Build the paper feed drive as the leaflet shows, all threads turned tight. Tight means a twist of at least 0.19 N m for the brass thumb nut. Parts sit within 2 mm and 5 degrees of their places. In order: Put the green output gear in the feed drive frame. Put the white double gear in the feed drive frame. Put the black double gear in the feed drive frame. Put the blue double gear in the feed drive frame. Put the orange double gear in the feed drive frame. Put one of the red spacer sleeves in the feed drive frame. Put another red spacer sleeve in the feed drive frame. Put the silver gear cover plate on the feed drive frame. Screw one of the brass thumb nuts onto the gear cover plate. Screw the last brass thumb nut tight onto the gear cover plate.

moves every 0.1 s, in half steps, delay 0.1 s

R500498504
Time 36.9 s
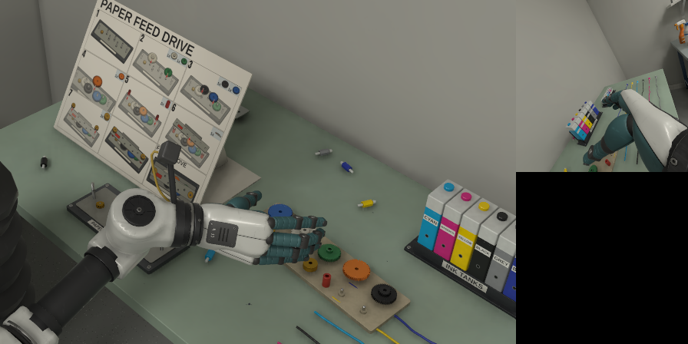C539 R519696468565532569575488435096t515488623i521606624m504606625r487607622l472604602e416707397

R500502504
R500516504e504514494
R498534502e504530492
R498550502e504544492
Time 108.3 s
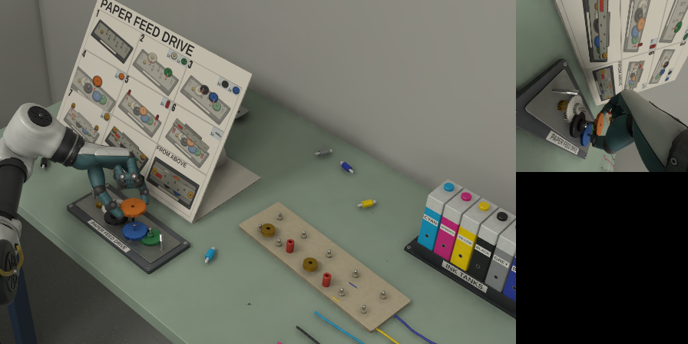C539 R454747525549571449573497568026t515518624i515573626m507545563r490542556l478542551e408719453

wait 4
R496496498
R496498498
R496502498
R498506498
R500510498
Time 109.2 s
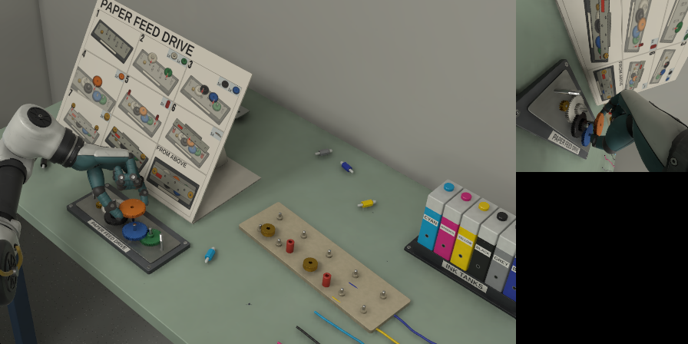C539 R454748525549571449573497568026t515518624i515573626m507545563r490542556l478542551e408719453

R500514498
R498516498
R498516498
R498510498
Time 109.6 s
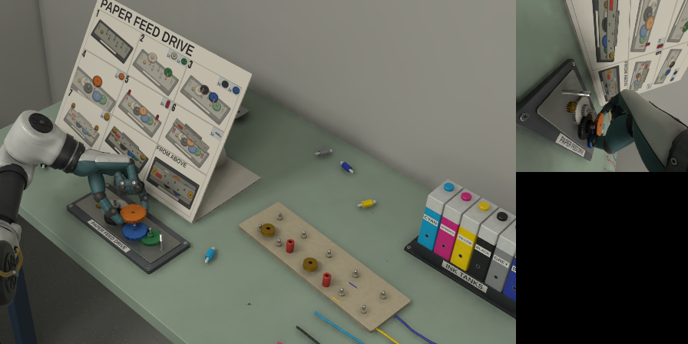C539 R454751525549571449573497568026t515518624i515573626m507545563r490542556l478542551e408719453

hold
hold
hold
hold
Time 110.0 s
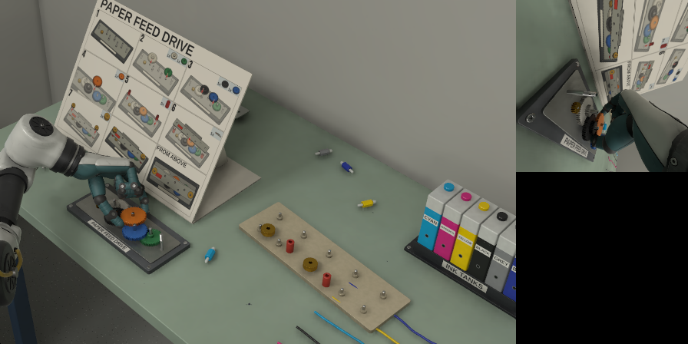C539 R454752525549571449573497568026t515518624i515573626m507545563r490542556l478542551e408720453

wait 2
Rt501507499i501494499
Rt501500500i500499500
Rt500498500i500502500
Rt500496500i500504500
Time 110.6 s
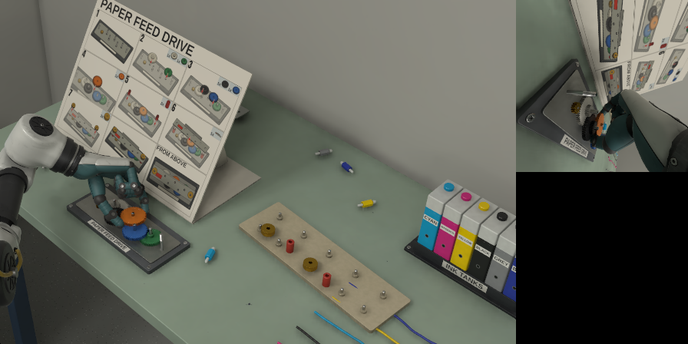C539 R454752525549571449573497568027t515518624i515573626m507545563r490542556l478542551e408720453

Rt500496500i500504500
hold
Rt500501500i500502500m500499504r500500503l500499503
Rm500500506r500499504
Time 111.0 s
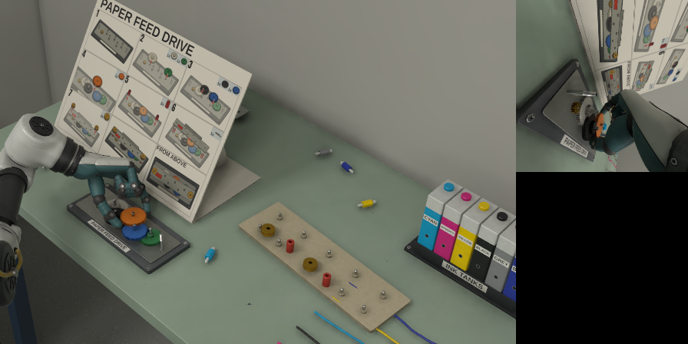C539 R454752525549571449573497568033t515513624i515578626m507545563r490542556l478542551e408720453

Rm500500506r500497504l501498506
R498494498m500500506r500499505l500499504
R500478498t500512500i500487500m500499506r500499506l501499505
R502452496
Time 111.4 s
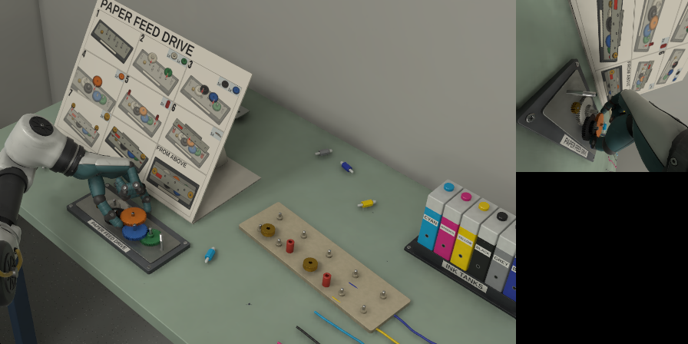C539 R454752525549571449573497568032t515515624i515579626m507545570r490540561l478539556e408720453

R524440488t500505500r500500503
R558446474500502500500t500506499i501494499m499500500r500501500
R590464462t500510498i501491498m500500497r500501498l500500498
R604478458t500504500i500498500m499500500r500500501l500500501
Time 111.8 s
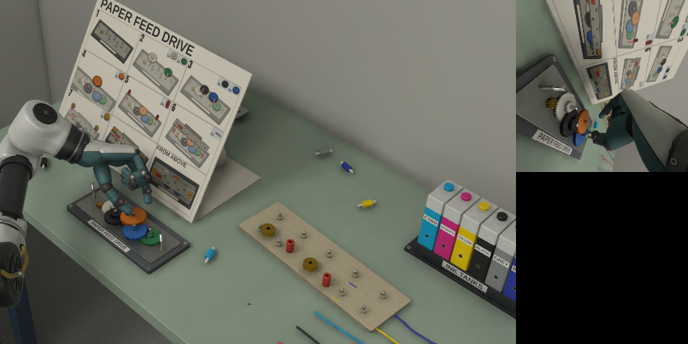C539 R459743523549571449574497568015t515525624i515566626m506544574r490540566l479539559e412720452

R606488456t500499500i500501500m500500501r500500501l500500501
R604490456500502500500t500501500i500498500m500500501r500500501l500500501
R604490456t500500501i500501500m500500501
R604490458
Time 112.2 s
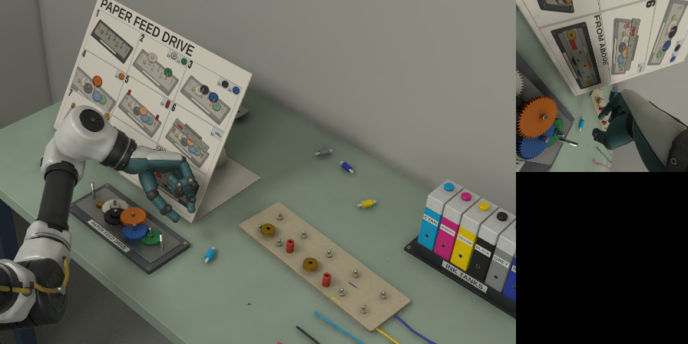C539 R480741515548571449574498567009t515529624i516563625m506544574r490540566l479539560e429722446

R606490458
R606490456500502500500
R602490456
R604490456
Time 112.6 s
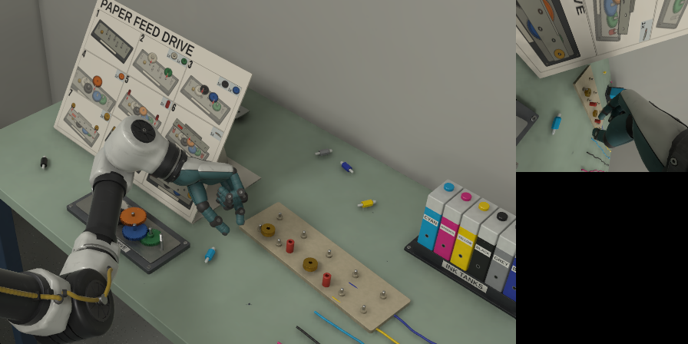C539 R502740506548571448575498566009t515529625i516563625m506544575r490541566l479539560e446719438

R604490458
R606490456502502498500
R602492458
R604498456
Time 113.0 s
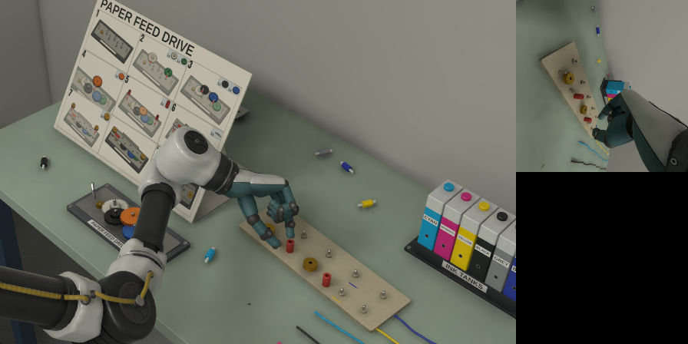C539 R523739498547571448575498566009t515529625i516563625m506544575r490541566l479539560e460712431

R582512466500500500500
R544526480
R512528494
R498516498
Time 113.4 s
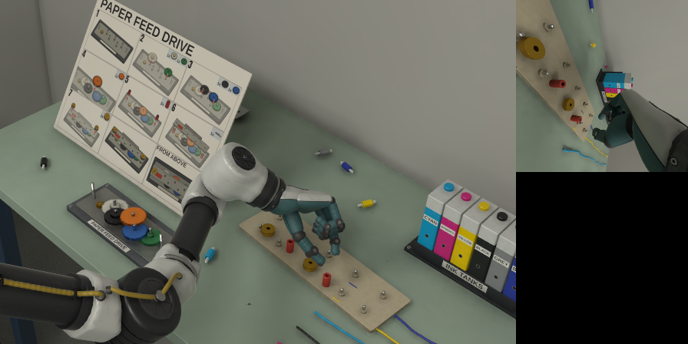C539 R540741492547571447576498565009t515529625i516563625m506544575r490541566l479539560e467707427

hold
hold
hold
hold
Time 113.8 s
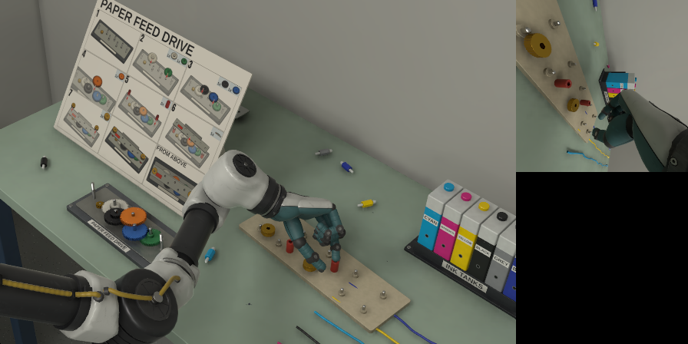C539 R540744492547571448576498565009t515529625i516563625m506544575r490541566l479539560e466708427

hold
hold
R506494516500492500500
R514494532500482500500
R518496542500476500500
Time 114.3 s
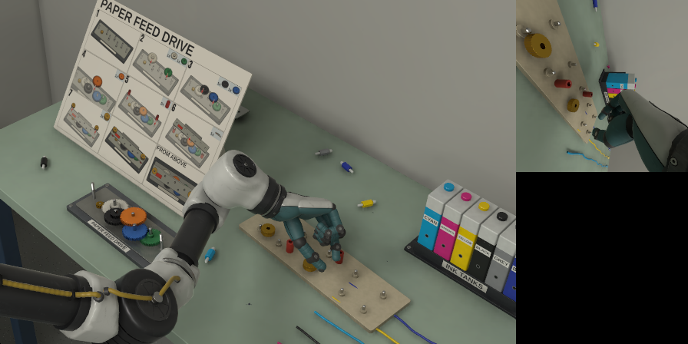C539 R541744493548571448575498566009t515529625i516563625m506544575r490541566l479539560e466707428

R516496540500476498500
R510494526500484498500
hold
R498496498502498500500
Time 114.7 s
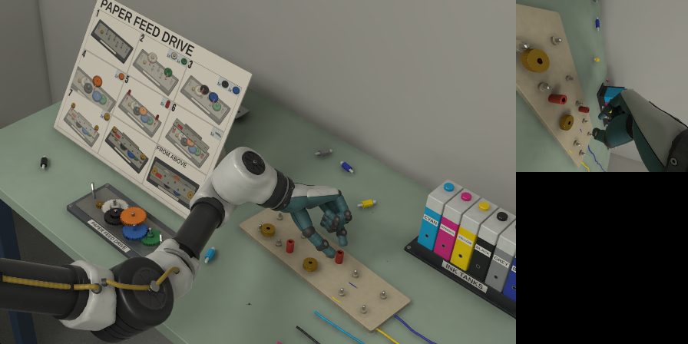C539 R544744501555570456564498577009t515529625i516563625m506544575r490541566l479539560e465707433

hold
hold
hold
hold
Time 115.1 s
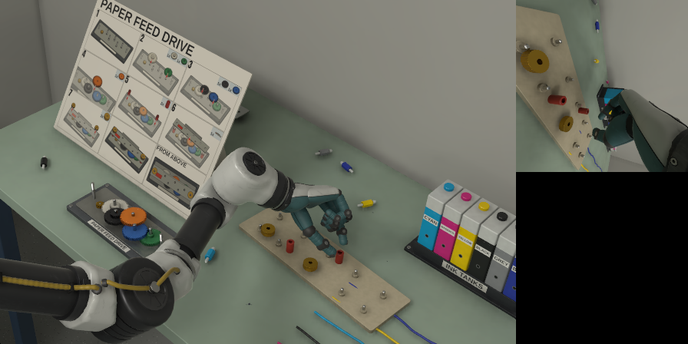C539 R544744501556571457564497577009t515529625i516563625m506544575r490541566l479539560e465707432

R502496506500490500500
R506496514500480500500
R510496520500476500500
R510496518500476500500
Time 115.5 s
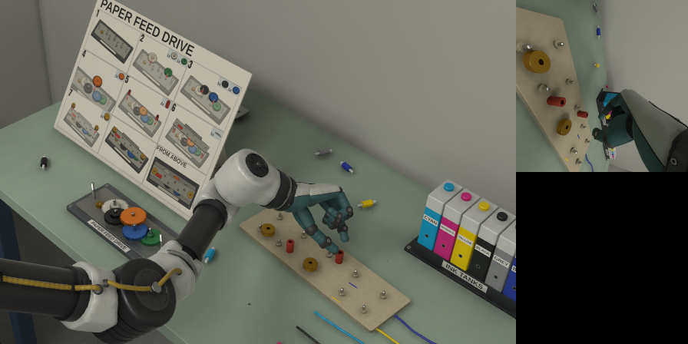C539 R546744503559571461557497582009t515529625i516563625m506544575r490541566l479539560e466706431

R504496510
R500494504
R498494500500498500500
hold
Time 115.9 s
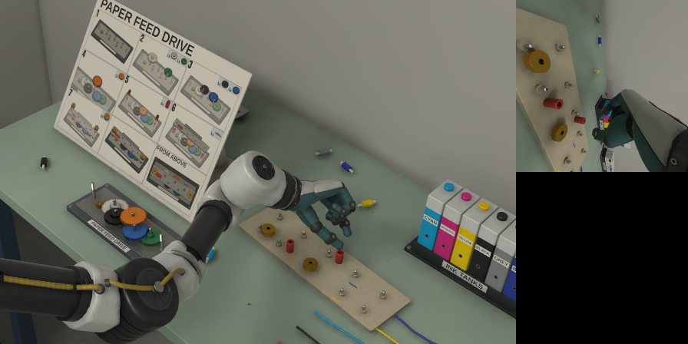C539 R547744506562571466549498587009t515529625i516563625m506544575r490541566l479539560e466705431

hold
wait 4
R496496496
hold
hold
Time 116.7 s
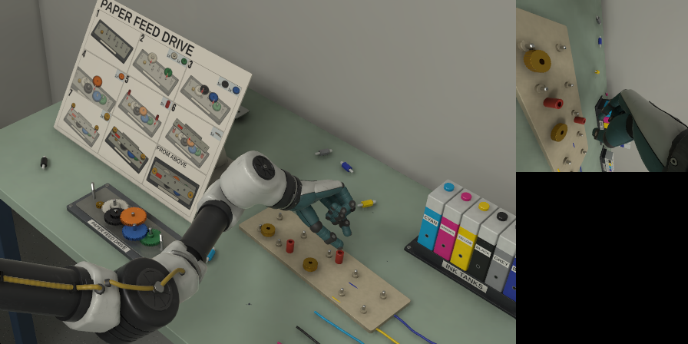C539 R547744506562571467549498587009t515529625i516563625m506544575r490541566l479539560e467705430

hold
R494512496
R492528496
R492536496
R496528498
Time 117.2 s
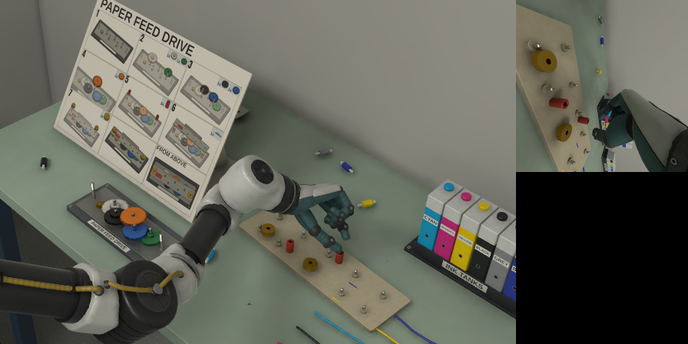C539 R546747506562571467549498587009t515529625i516563625m506544575r490541566l479539560e466707430

R498522498
R496516498
R496512498
R498506498
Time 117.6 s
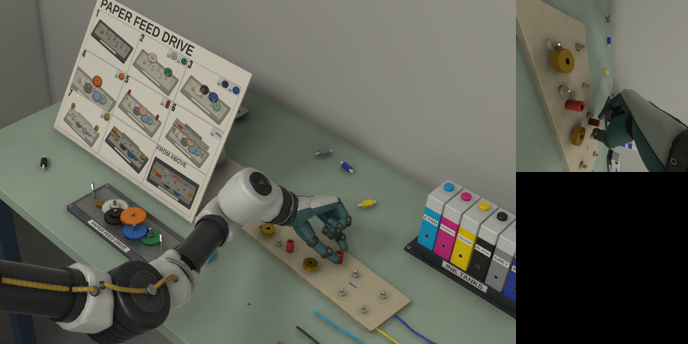C539 R546753506562571467549498587009t515529625i516563625m506544575r490541566l479539560e463708432

hold
hold
hold
Rt500507499i500496500
hold
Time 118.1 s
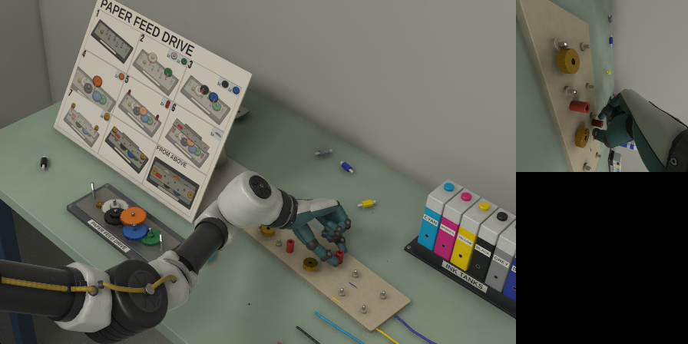C539 R546754506562571467549498587009t515530625i516563625m506544575r490541566l479539560e463708433

Ri500496500
Rt500501500i500499500
Rt500503499i500496499m500500499
Rt501508497i501492497m500500497r500500497l501500497
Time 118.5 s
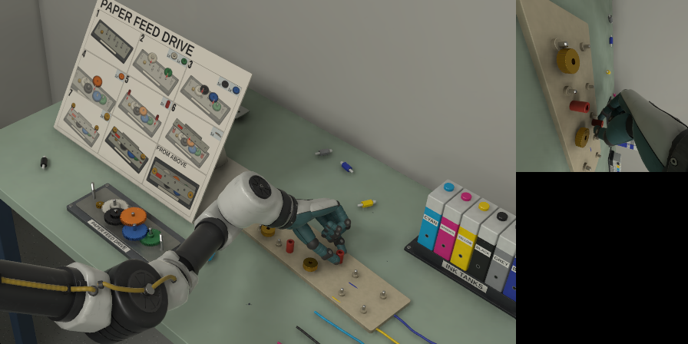C539 R546754506562571467549498587003t515534624i516561626m506544574r490541566l479539560e463708433

hold
Rt501508498i502492498m500500497r500500497
Ri501492498m500500497r500500497l501500497
Rm500500497
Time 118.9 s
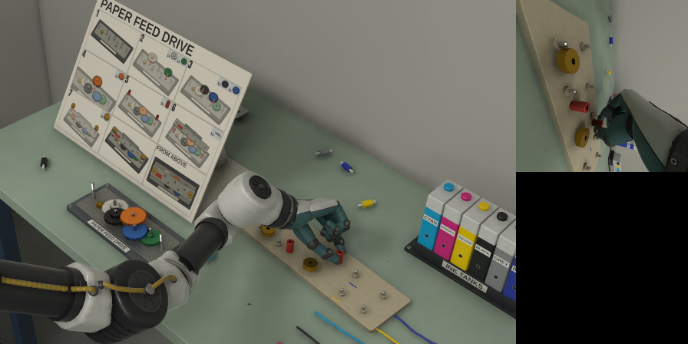C539 R546754506562571467549498587001t515535624i516559625m506544571r490540563l479539557e463708433

Rm500500497r500500497
R498494498m500500497r500500497l500500498
R496480498
R494460498m500500497r500501497l500501498
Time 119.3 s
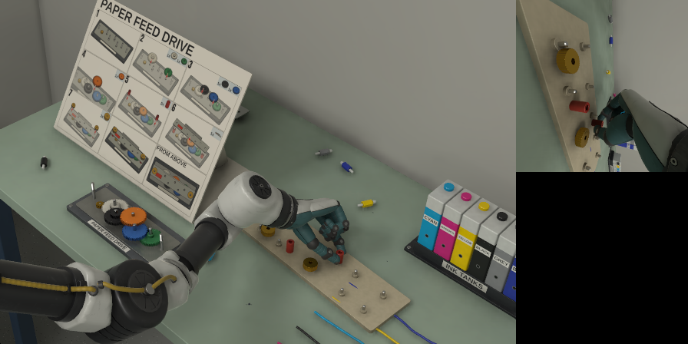C539 R546754506562571467549498587002t515535624i516559625m506544567r491540559l479539554e463708433

R476438498500504500500
R454428500500506500500m500500497l500501499
R422442502500508500500r499501499l500501499
R402464502500508500500
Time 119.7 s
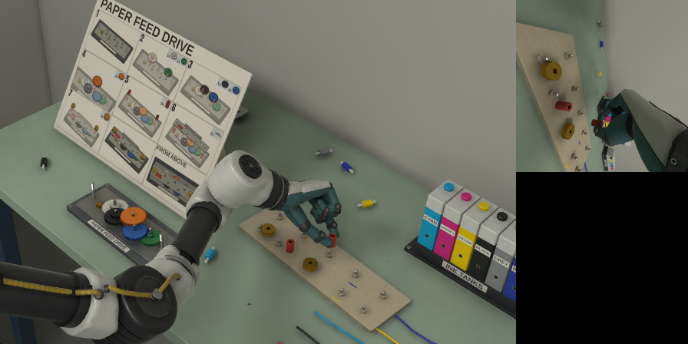C539 R540742506562571465551498586002t515535624i516559625m506544564r491541557l479540552e466707429

R390482502500510500500m500501499r499501499l500501499
R388486504500510500500
R386488504500510500500
R386486504500510500500
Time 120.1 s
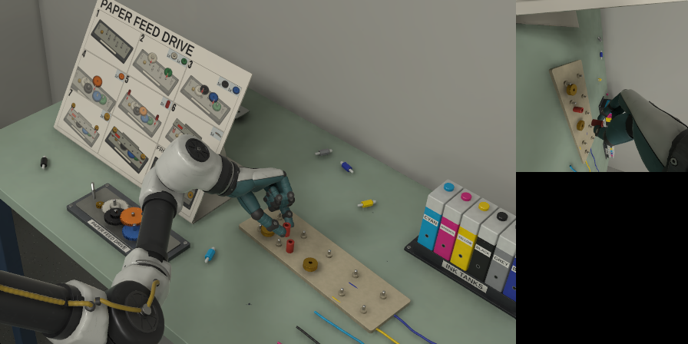C539 R519739507560571462556497583002t515535624i516559625m506545563r490542556l478542551e462713427

R386486504500512500500
R388486506498512500500
R388488506498510500500
R388488506500510500500
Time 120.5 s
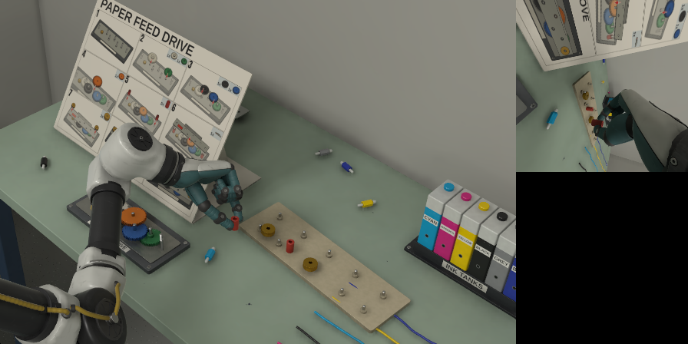C539 R497737507557571458562497578002t515535624i516559625m506545563r490542556l478542551e449721431

R390488504500510500500
R392492502500510502500
R406512502498508500500
R426532502498508500500
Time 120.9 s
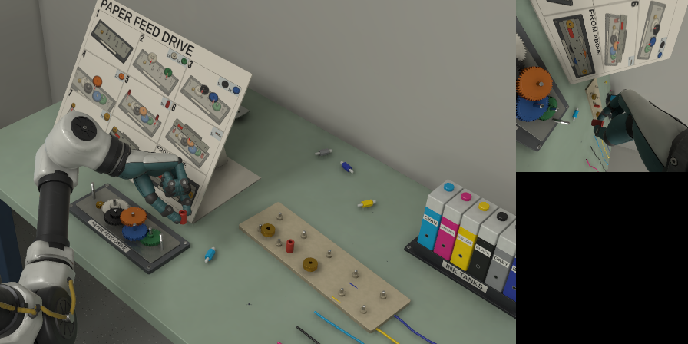C539 R475736508554571454567497574002t515535624i516559625m506545563r490542556l478542551e431726437

R456530500
R484512498
hold
hold
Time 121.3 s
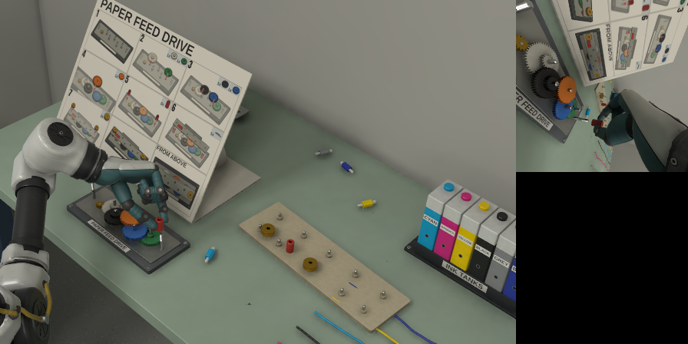C539 R467741509553570452569498572002t515535624i516559625m506545563r490542556l478542551e422728438

hold
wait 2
R500504498
R500510498
R500508498
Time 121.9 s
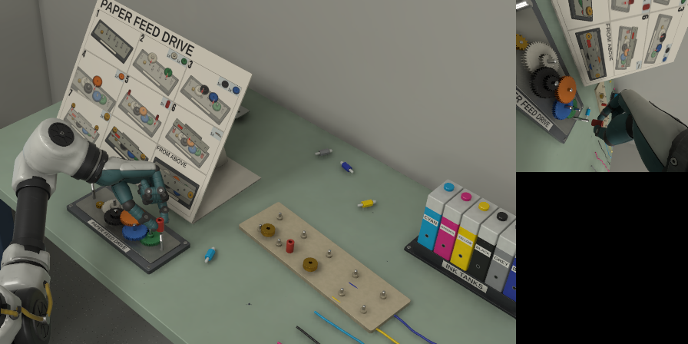C539 R467741509552571452569498572002t515535624i516559625m506545563r490542556l478542551e422728438

hold
hold
R498496498
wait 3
R498498498
R498500500
R496502500
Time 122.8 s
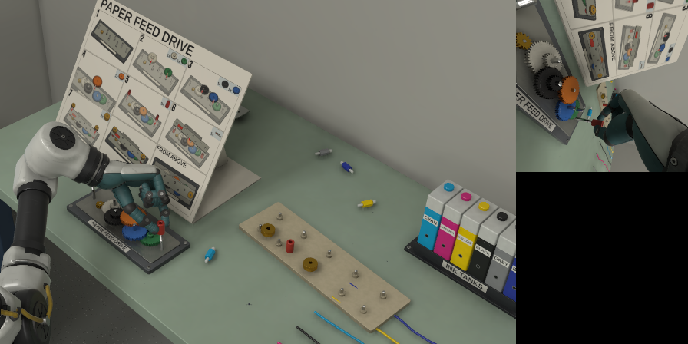C539 R468743509552571452569498572002t515535624i516559625m506545563r490542556l478542551e422728438

R498504498
R498514498
R498522496
R498526498
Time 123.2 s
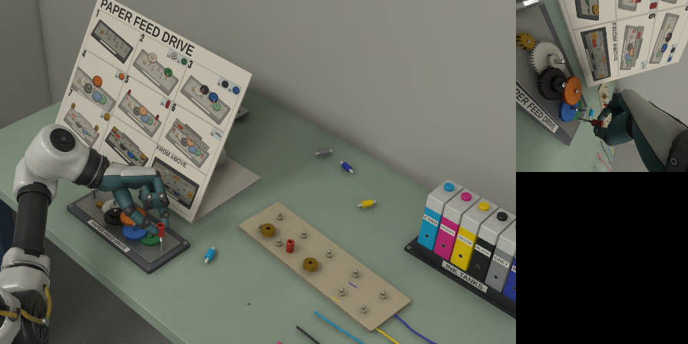C539 R468744509552570452569498572002t515535624i516559625m506545563r490542556l478542551e422729437

R498526498
R498526498
R498524498
R498514498
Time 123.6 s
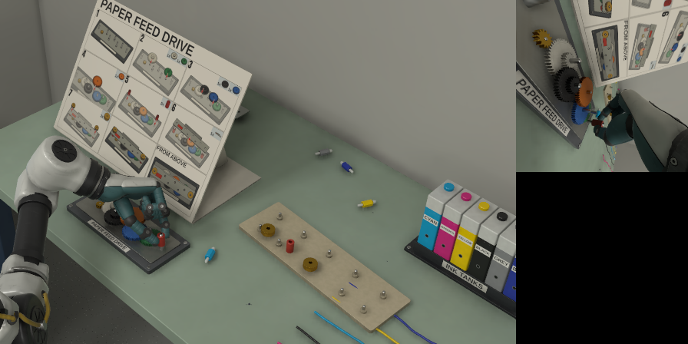C539 R468750509552570452569498572002t515535624i516559625m506545563r490542556l478542551e421729436

hold
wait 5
Rt500504499i500496499
Rt499500500i500499500
Rt500498500i500502500
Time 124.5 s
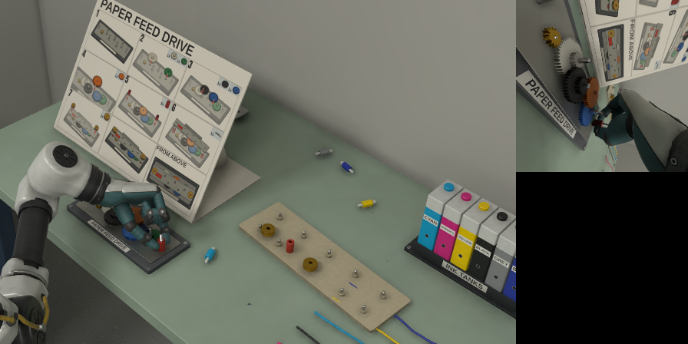C539 R468753509552570452569498572002t515535624i516559625m506545563r490542556l478542551e421730436

Rt500497500i500503500
hold
Rm500500501
Rt500499500m500501503r500498503l501498503
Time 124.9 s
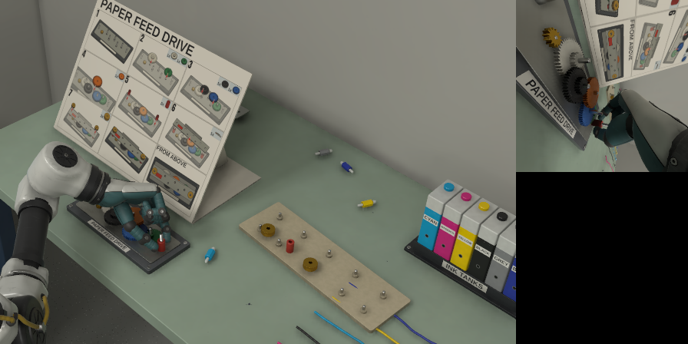C539 R467753509552570452569498572007t515532624i516562626m506545563r490542556l478542551e421730436

R498494498m500499506r500499506l501498505
R498480498t500498500i499501500m500497506r500499505l500499504
R500454498502498500500m500499506l500499502
R522440498502492500500m500500505r500500502l500500502
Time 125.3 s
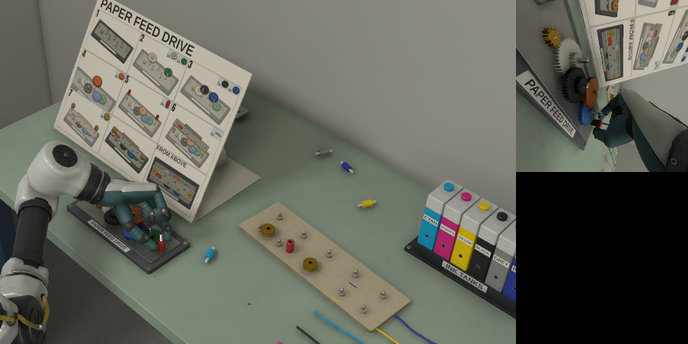C539 R467752509552570452569498572007t515531624i515563626m506544568r490541561l479540555e421730436

R558444498500480500500r500500502
R592460498500472500500r500500502
R606474498500468500500m500500501r500500502l500500502
R608482498500468500500r500500502
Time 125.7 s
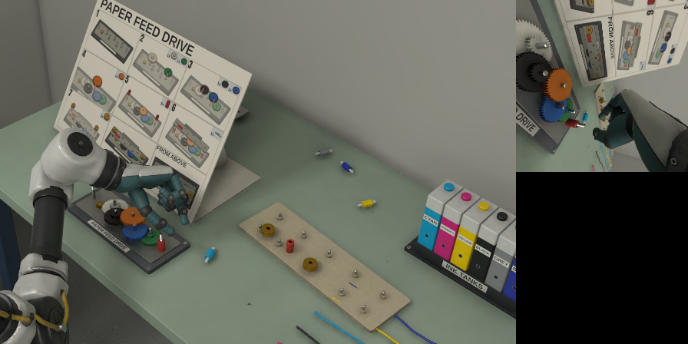C539 R478742509557571459560498580009t515530624i515564626m507544573r490540563l478540557e432728433

R608484500500466500500r500500502
R608486500502466500500r500500502l501500501
R610486500502468500500
R610488498502468500500
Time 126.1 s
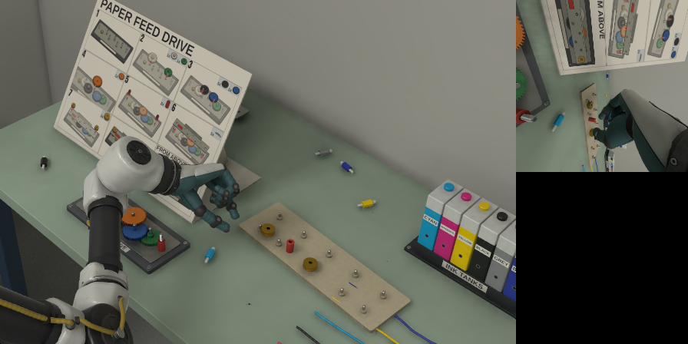C539 R500740510565571473540498592009t515530624i515564626m507544574r490540565l478539559e455720423

R610494498502468500500
R588508498500472500500
R550526498500482500500
R516530500
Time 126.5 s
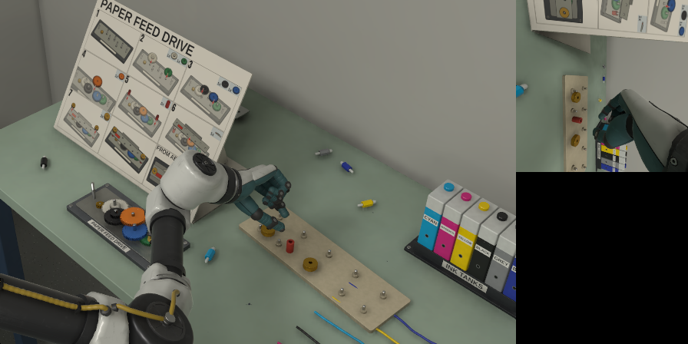C539 R522739511569571487520498598009t515530624i515564626m507544574r490540566l479539559e474704414

hold
R498500500
hold
hold
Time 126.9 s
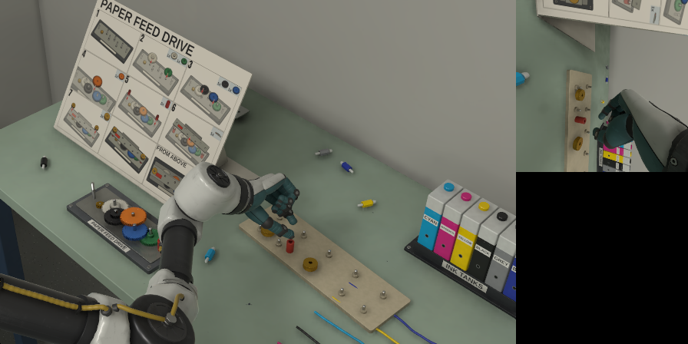C539 R524744511570571490517498599009t515530624i515564626m507544574r490540566l479539559e473705413

hold
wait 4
R498496500
hold
hold
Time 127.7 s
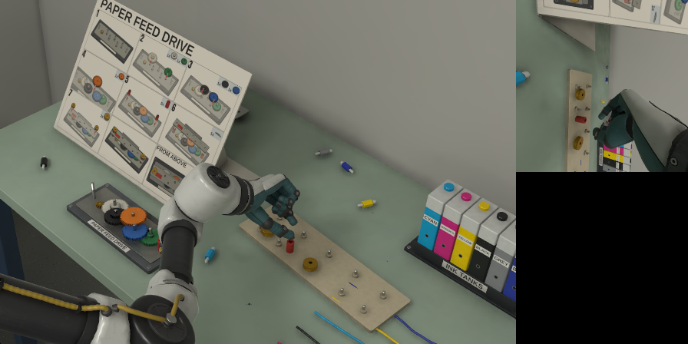C539 R524744511570571490517498599009t515530624i515564626m507544574r490540566l479539559e473705413

hold
R498512502
R498528502
R498534502
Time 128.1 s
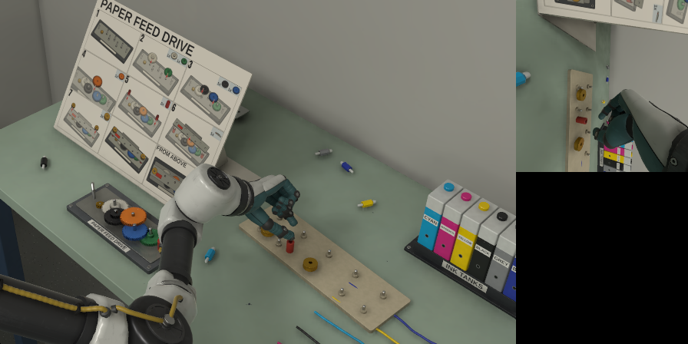C539 R524746511570571490517498599009t515530624i515564626m507544574r490540566l479539559e472706413

R498528500
R498522498
R498518498
R498512500
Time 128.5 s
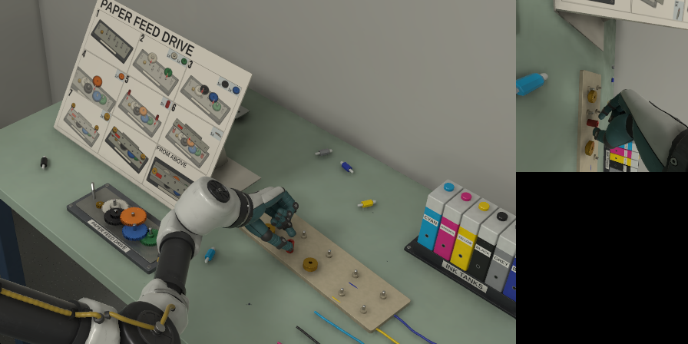C539 R524752511570571490517498599009t515530624i515564626m507544574r490540566l479539559e468710415

R498508500
hold
R498498498
hold
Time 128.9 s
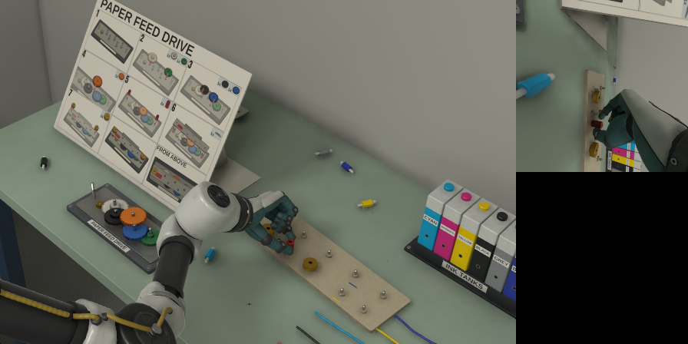C539 R524754512570571490517498599009t515530624i515564626m507544574r490540566l479539559e467712415

Rt501505500i501494500
hold
Rt500505500i501493500
Rt499500500
Rt500504499i501494498r500500499
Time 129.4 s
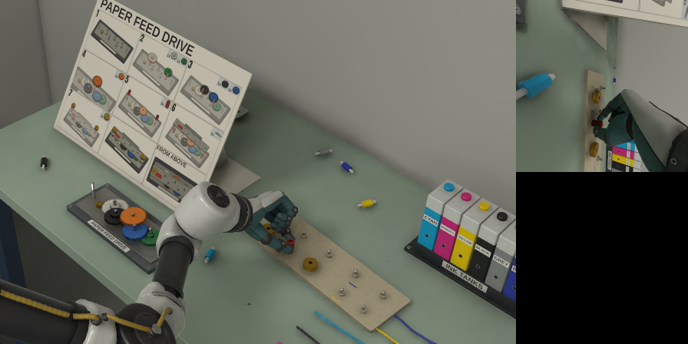C539 R524754512570571490517498599003t515533625i516559626m507544574r490540566l479539559e467712415

Rt501509497i501491496m500500497r500500497l500500497
Ri501492497
Rt501511497i501492498m500500497r500500497l501500497
Rm500500497r500500497l501501498
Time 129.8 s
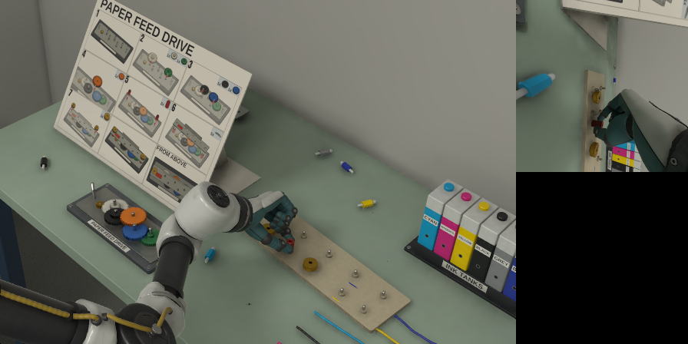C539 R524754512570571490517498599002t515534624i516558625m507544571r490540563l479539557e467712415

Ri501491497m500500497l501501498
Ri502490497m500500497r500500497l500500498
R498494498t502509498m500500497l500500498
R498478498m500500497r500501497l500500498
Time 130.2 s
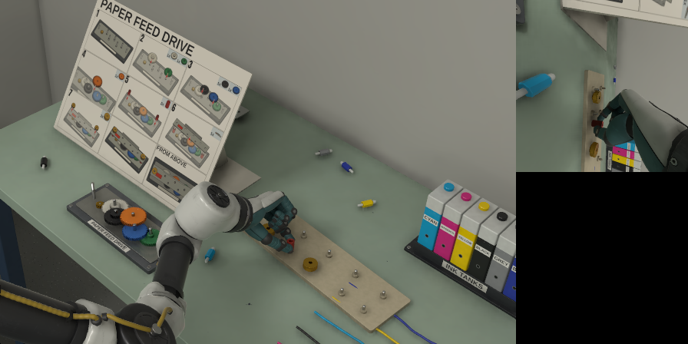C539 R524754512570571490517498599002t515534624i516558626m507544568r490540560l479540554e467712415

R494460500500496500500
R474436506502488498500t501509497m500500497r500501498l500501498
R448430512500478500500
R418444520500468500500m500501498r500501498
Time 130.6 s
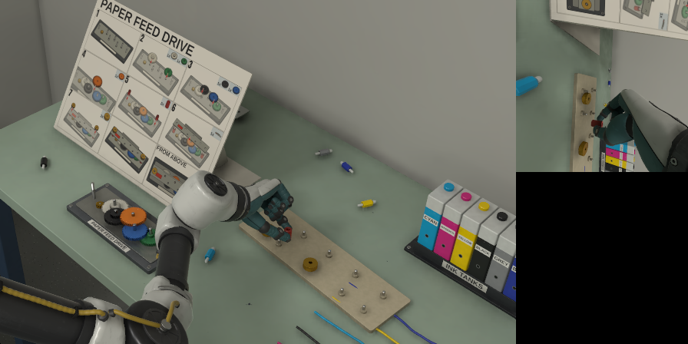C539 R521745513571571494511497599002t515534625i516558626m507544564r490541558l478541552e471708413

R400468526500464500500
R390484530500462500500
R388488532500462500500
R388488532500460500500
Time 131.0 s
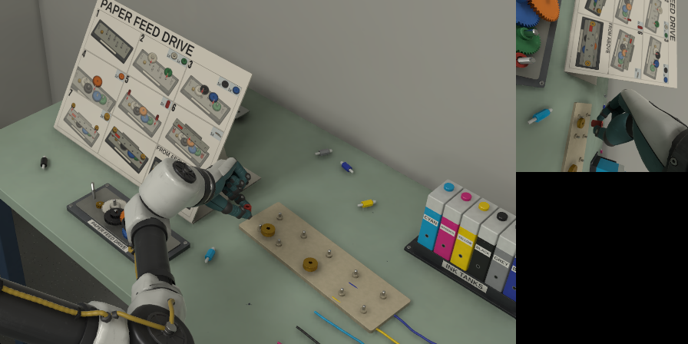C539 R502739518570570512486497599002t515534624i516558626m507545563r490542556l478541551e473706409

R388490532500460502500
R388490532500460502500
R388488532500462500500
R390488532500460500500
